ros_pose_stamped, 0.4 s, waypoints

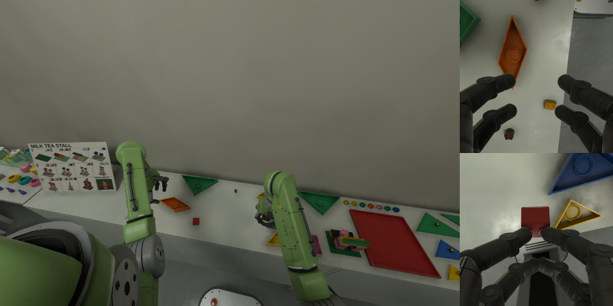R 405 -81 175, 0 1 -100, -20 -98 -1, 9, tips 19 -12 145, 18 14 146, -18 6 146, -18 -3 146. L 409 395 217, 1 0 -100, -100 0 -1, 42, tips 19 29 146, 18 -29 146, -18 -29 146, -18 29 147. Base. Camera 112 16 820, 71 13 -70, 18 -98 0
right_pose: {position: {x: 0.4054, y: -0.0805, z: 0.1750}, orientation: {x: -0.995, y: 0.103, z: 0.000, w: 0.003}}
right_gripper: {position: 0.0094}
right_thumb: {thumb_x: 0.0187, thumb_y: -0.0115, thumb_z: 0.1453}
right_index: {index_x: 0.0184, index_y: 0.0139, index_z: 0.1459}
right_middle: {middle_x: -0.0184, middle_y: 0.0063, middle_z: 0.1456}
right_ring: {ring_x: -0.0184, ring_y: -0.0030, ring_z: 0.1457}
left_pose: {position: {x: 0.4091, y: 0.3954, z: 0.2171}, orientation: {x: -0.709, y: 0.706, z: -0.002, w: 0.002}}
left_gripper: {position: 0.0425}
left_thumb: {thumb_x: 0.0189, thumb_y: 0.0290, thumb_z: 0.1461}
left_index: {index_x: 0.0184, index_y: -0.0294, index_z: 0.1464}
left_middle: {middle_x: -0.0184, middle_y: -0.0292, middle_z: 0.1464}
left_ring: {ring_x: -0.0184, ring_y: 0.0291, ring_z: 0.1466}
base: {forward: 0.0000, left: 0.0000, turn_left: 0.000}

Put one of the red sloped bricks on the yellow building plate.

right_pose: {position: {x: 0.4064, y: -0.0806, z: 0.1746}, orientation: {x: -0.995, y: 0.103, z: 0.000, w: 0.003}}
right_gripper: {position: 0.0000}
right_thumb: {thumb_x: 0.0187, thumb_y: 0.0122, thumb_z: 0.1315}
right_index: {index_x: 0.0184, index_y: -0.0209, index_z: 0.1251}
right_middle: {middle_x: -0.0184, middle_y: -0.0288, middle_z: 0.1212}
right_ring: {ring_x: -0.0184, ring_y: 0.0322, ring_z: 0.1203}
left_pose: {position: {x: 0.4104, y: 0.3956, z: 0.2165}, orientation: {x: -0.709, y: 0.706, z: -0.002, w: 0.002}}
left_gripper: {position: 0.0422}
left_thumb: {thumb_x: 0.0189, thumb_y: 0.0289, thumb_z: 0.1461}
left_index: {index_x: 0.0184, index_y: -0.0292, index_z: 0.1464}
left_middle: {middle_x: -0.0184, middle_y: -0.0295, middle_z: 0.1465}
left_ring: {ring_x: -0.0184, ring_y: 0.0289, ring_z: 0.1462}
base: {forward: 0.0004, left: -0.1195, turn_left: -0.003}
